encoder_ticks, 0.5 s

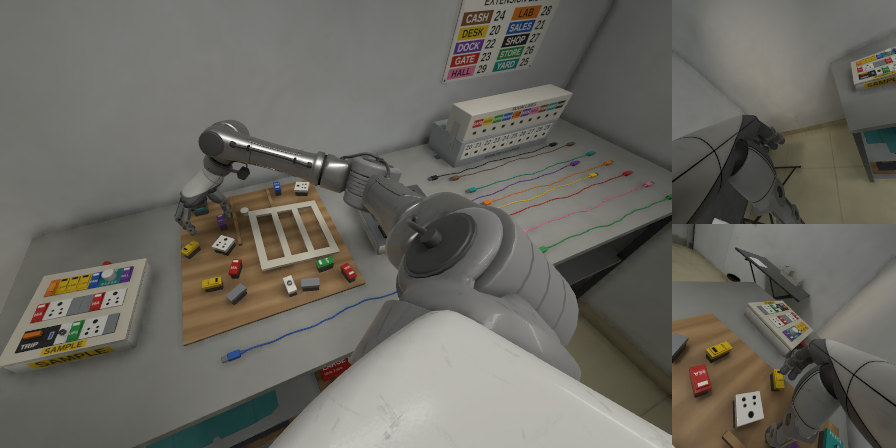R joints 42 49 -29 88 85 -73 -39, 687 -283 102, 0 2 -100, 38 93 2, 74, tips 11 6 134, 25 96 136, 7 97 135, -11 44 71. L joints 35 138 -60 133 103 -19 18, 406 562 310, 0 0 -100, -100 0 0, 104, tips 9 10 133, 25 -112 135, 6 -113 135, -11 -113 131. Torso joints 783. Base. Head -52 46. Camera 104 -63 643, 42 -55 -72, -79 -61 0
2524,2600,1712,3046,3015,1216,1610,74,11,6,134,25,96,136,7,97,135,-11,44,71,2451,3614,1370,3560,3215,1829,2257,104,9,10,133,25,-112,135,6,-113,135,-11,-113,131,783,0,0,2048,1451,2570

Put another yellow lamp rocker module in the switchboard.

2658,2481,1654,2822,3084,1102,1331,75,11,6,134,25,97,136,7,97,135,-11,43,70,2452,3615,1369,3560,3217,1830,2255,104,9,10,133,25,-112,135,6,-113,135,-11,-113,131,783,0,0,2048,1452,2570
